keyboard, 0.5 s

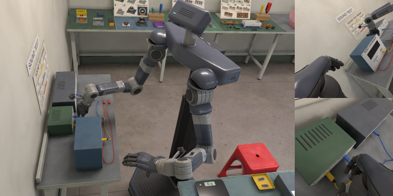R -315 1131 1165, -6 90 -42, -47 35 81, 13, tips 17 28 106, 17 67 108, 7 44 74, -10 40 66, -22 39 60. L 41 943 697, -39 90 19, 81 44 -39, 96, tips 15 12 123, 21 -106 124, 4 -106 125, -13 -107 122, -28 -104 102. Base. Camera 1198, 6 62 78, 100 -9 0

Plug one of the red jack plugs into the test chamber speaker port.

R> d8 r17 w8 i7 q19 j2
